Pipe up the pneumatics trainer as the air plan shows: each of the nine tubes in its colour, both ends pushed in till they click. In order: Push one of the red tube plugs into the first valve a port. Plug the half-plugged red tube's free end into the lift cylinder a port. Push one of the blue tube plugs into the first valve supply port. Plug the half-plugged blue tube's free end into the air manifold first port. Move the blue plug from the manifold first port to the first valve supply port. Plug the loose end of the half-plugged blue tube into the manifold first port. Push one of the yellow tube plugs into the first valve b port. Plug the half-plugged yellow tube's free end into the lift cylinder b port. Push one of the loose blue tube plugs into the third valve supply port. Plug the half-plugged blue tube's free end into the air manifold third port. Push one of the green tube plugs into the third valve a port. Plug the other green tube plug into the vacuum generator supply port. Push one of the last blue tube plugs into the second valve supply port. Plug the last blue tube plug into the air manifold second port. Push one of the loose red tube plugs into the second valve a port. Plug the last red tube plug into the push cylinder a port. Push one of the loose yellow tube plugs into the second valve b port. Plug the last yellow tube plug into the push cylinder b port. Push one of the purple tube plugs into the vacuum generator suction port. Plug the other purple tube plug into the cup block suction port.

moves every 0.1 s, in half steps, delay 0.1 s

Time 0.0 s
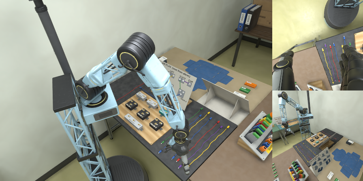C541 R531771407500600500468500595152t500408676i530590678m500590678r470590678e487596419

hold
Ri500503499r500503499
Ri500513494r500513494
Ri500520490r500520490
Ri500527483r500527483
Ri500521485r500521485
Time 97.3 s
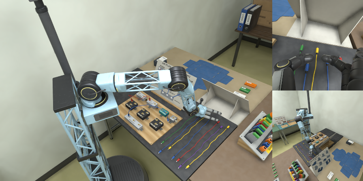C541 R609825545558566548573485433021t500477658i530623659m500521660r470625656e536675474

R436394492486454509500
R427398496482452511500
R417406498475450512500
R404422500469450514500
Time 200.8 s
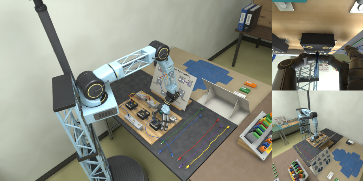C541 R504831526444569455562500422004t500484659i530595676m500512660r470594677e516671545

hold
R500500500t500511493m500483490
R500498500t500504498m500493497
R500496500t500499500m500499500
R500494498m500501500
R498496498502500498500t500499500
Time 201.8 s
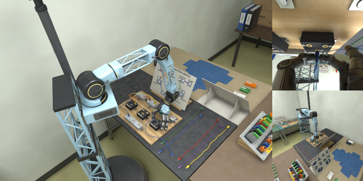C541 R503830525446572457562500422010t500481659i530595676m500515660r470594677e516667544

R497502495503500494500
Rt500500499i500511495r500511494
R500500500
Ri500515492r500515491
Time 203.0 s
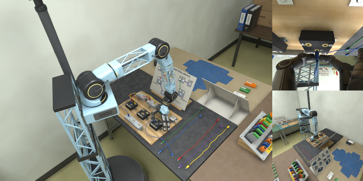C541 R502830524448574458562500422009t500481658i530624657m500513660r470624657e516666544

Ri500492506r500492506
R500500500t500513493i500492506m500481489r500492506
R500502498i500492506r500492505
R500504498i500492505r500492505
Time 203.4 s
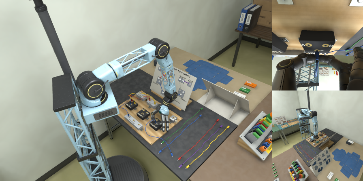C541 R502830524448574458562500422006t500483657i530613666m500512659r470614666e516666544

R500508498i500492505r500492505
R500510498i500492505r500492505
R500512498i500492505r500492505
R500514498r500491504
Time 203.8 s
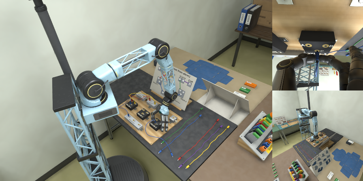C541 R502831524448574458562500422006t500483657i530604672m500512659r470604672e516667544

R500516498
R500518498r500495502
hold
hold
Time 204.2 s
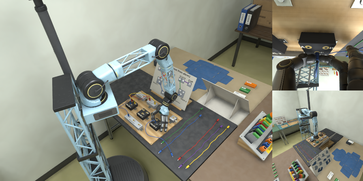C541 R502832524448574458562500422006t500483657i530599675m500512659r470596675e516668544

Rt500512494
R500510498t500506498m500490496
R500508498t500499500m500499500
R500506498m500500501
Rm500501500
R498502498t500499500m500501500
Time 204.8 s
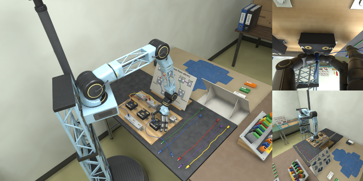C541 R502833524448575458562500422008t500481657i530599675m500513659r470595676e516668544

R498498498t500499500m500501500
R500490498t500497500m500503500
R502480500502500498500t500497500
R504460503507500495500
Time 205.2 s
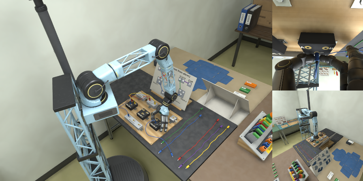C541 R502832524448574458562500422012t500479657i530599675m500515659r470595676e516668544

R504442503512502492500t500499500i500505497m500502500r500506497
R506430503520502483500t500501500i500514491m500502500r500518491
R507428503527502477500t500501501i500519487r500520489
R507434503534504470500i500515489r500518488
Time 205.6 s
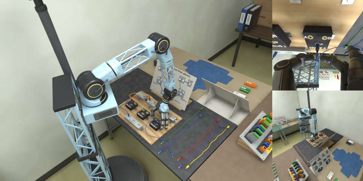C541 R503822525453581465562502421016t500478657i530604672m500517659r470602673e516652541

R506448503539506467500i500512491m500501501r500512491
R504460501542506463500i500508494r500509493
R505472497541504465500i500505496r500505495
R505478493541504465500
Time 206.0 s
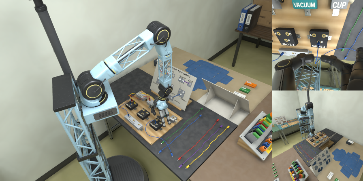C541 R505810526477597493561509421017t500479658i530624658m500519660r470623659e517627520

R509482485528522469500r500502498
R513484474513546474500i500502498r500505496e512484439
R514494458502560478500r500505496e505496473
R517504442498564479500e507508483
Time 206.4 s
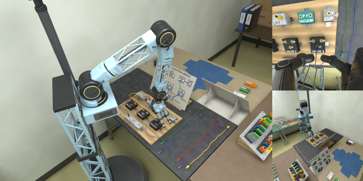C541 R507806523496599510551511415017t500479658i530623659m500519660r470622660e520623507

R520510427494566478500e510516492
R521510423490566478500r500501499e509522504
R518510426486566477500e506524522
R518508430484564479500
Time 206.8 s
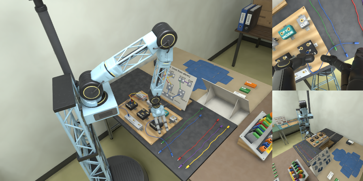C541 R512807509515599504508503400017t500479658i530623659m500519660r470623658e522625504

R520506430480564478500
R522506431478562477500
R519512434474562477500
R521518435472562478500
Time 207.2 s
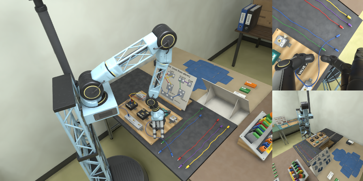C541 R517808492528594480457493410017t500479658i530623659m500519660r470623658e522632514

R520528439471558480500
R521536443471552482500e483574599
R519544447472548484500e482584594
R520552451474544487500e491592568
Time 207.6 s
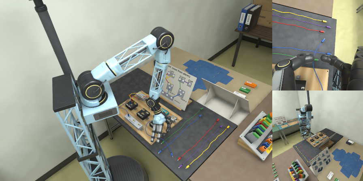C541 R521813480527585455427487433017t500479658i530623659m500519660r470623658e520641527

R519560453474540489500e516598511
R518574449472540488500e530610479
R517586446473540491500e534624464
R513584456479532494500e525614468
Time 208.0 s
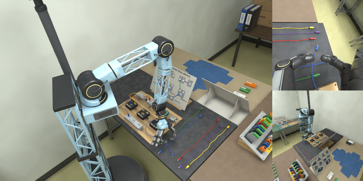C541 R524824469517573433409485461017t500479658i530623659m500519660r470623658e522661531

R508568469485520495500
R504550480493510497500
R502532490496504497500
hold
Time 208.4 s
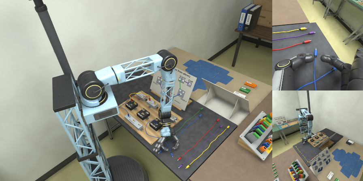C541 R526839461506563423404484479017t500479658i530623659m500519660r470623658e526680526

R498506500
R502500500
hold
hold
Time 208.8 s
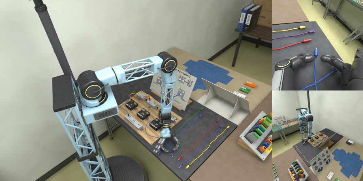C541 R526841461507563423403485479017t500479658i530623659m500519660r470623658e526683526

hold
hold
R501500496
R502502492
R504504491
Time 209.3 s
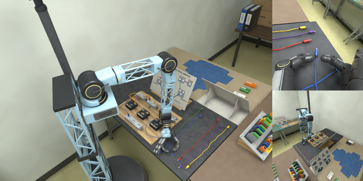C541 R526841460507563423403485479017t500479658i530623659m500519660r470623658e526683525

R504504491502500500500
R504504491
R502504490
R502506490
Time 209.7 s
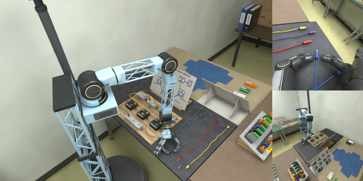C541 R527842458506564423403485479017t500479658i530623659m500519660r470623658e527683524

R502506492500500498500
R502508492
R501508494
R501510496
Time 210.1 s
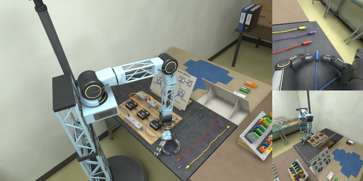C541 R528843457507564423403486479017t500479658i530623659m500519660r470623658e527685523

R498510498
R498512498
R500500500
R498498500
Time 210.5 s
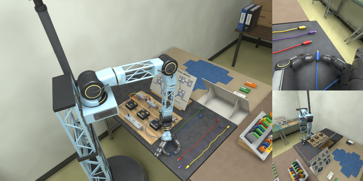C541 R528844457507564424403486479016t500479657i530623659m500519660r470623658e527686523

hold
hold
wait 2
Rt500502500i500502498m500498500
Rt500505500m500495500
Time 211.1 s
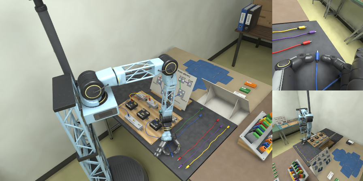C541 R528844456507564423403486479016t500479658i530623659m500519660r470623658e527686523

Rm500495500
Rt500504500m500495500
Rt500504500m500495500
Rm500495500
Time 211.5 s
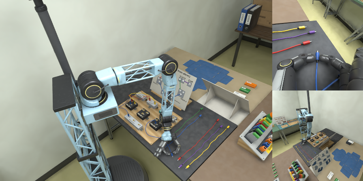C541 R528844456507564423403486479006t500483658i530622660m500513660r470623658e527686523

Rt500499500m500499499
Rt500504497i500500499m500491494r500499501
Rt500509494i500497503m500484489r500495504
Rt500512492i500494505m500480487r500492507
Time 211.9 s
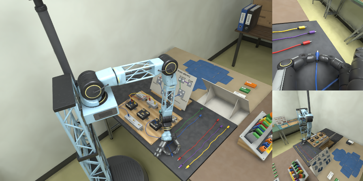C541 R528844456507564423403486479005t500484658i530619662m500512660r470621660e527686523

R500498500t500510493i500493505m500483489r500492507
R500490500t500508496i500491506m500487493r500492506
R500478500t500509495i500493505m500485492r500491506
R497462504501504504500t500510494i500492505m500483490r500494504
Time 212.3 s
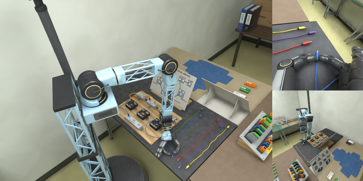C541 R527842456507564423403485479005t500484658i530610669m500512661r470609669e527684523

R494444511504510509500t500509495i500492505m500485491r500499501
R481428525511518514500t500507496i500494503m500487493r500502499
R466418540517526520500t500509495i500496502m500485492r500503498
R455412552522530523500t500510494i500497502m500484490
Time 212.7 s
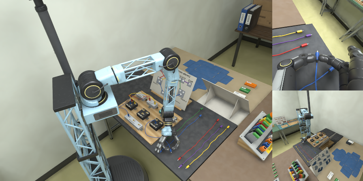C541 R524831460496568427403480486005t500484658i530602673m500512661r470606672e529672517

R450410560526532521500t500511493i500496502m500482488
R443416564530532516500t500513492i500497501m500480487
R435426571532530512500i500499500m500479486r500499500
R429442580537524511500i500498501
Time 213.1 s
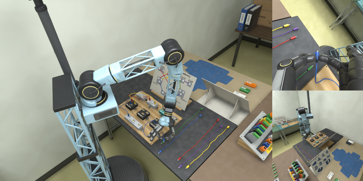C541 R513813473474578444405469501005t500484658i530598675m500512661r470607671e531647497

R425456583541518508500i500497501r500497501
R420472586544508504500r500495503
R418484588548496503500i500498501r500494503
R419492590555486502500i500499500r500494503
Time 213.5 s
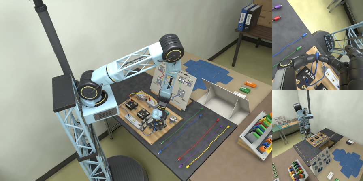C541 R495805493467591474406465497005t500484658i530595676m500512661r470602673e528631482

R422496587561480502500
R428498578563478502500r500496501
R436500569565478500500
R443500562565478500500r500497501
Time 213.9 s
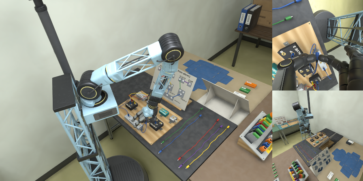C541 R482805508468595503409470472004t500484658i530594676m500512661r470596675e527630479

R446502557565480500500e514536491
R449516551565480502500e527576446
R455536544563480502500e535610425
R465562536550482504500e533634447
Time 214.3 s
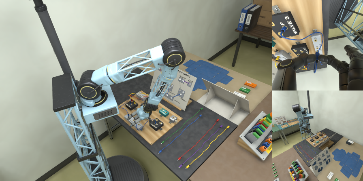C541 R470808521463583542416490447004t500484658i530594676m500512661r470594676e532643474

R474580528536484503500e527632477
R484578517522488502500
R493564507512494500500
R498542502506498499500
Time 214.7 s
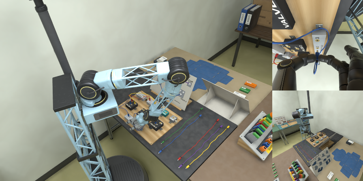C541 R467823525458574552421499438004t500484658i530594676m500512661r470594676e536665471

R500528502
Rt500512493m500481488
R500504500t500508495i500498501m500486492r500498501
R498500498t500506496m500490494
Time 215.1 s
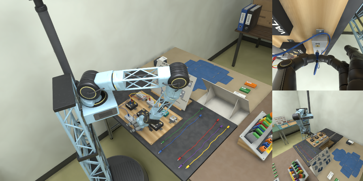C541 R467827526458573553422500438005t500484658i530594676m500512661r470594676e536670470

Ri500499501r500499500
R500500500r500501500
Ri500501500
hold
R500502500
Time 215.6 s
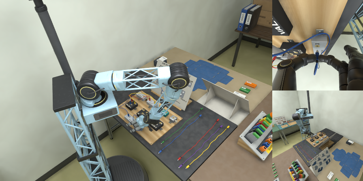C541 R466827526458574553421500438005t500484658i530594677m500512661r470594677e536670470

R500506498502500500500
R500508498
R500510498502500502500
R500508500
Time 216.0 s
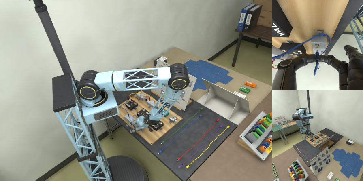C541 R467828525458573554421500438005t500484658i530594677m500512661r470594677e536671470

R502508500
R502510500
R500512500
R498510500
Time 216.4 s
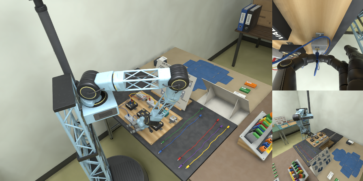C541 R467830525457573554421500438005t500484658i530594677m500512661r470594677e536673471

R500508500
R500506500
R500506500t500508496m500488493
R500506500t500509495m500486492
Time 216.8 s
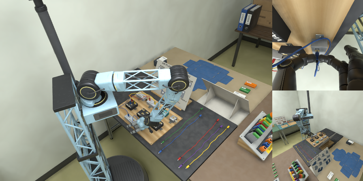C541 R467831525457572554421500438005t500484658i530594677m500512661r470594677e536675471

R500506500t500510494m500484490
R500506500t500512493m500482489
R500508500t500513492m500480487
R500508500
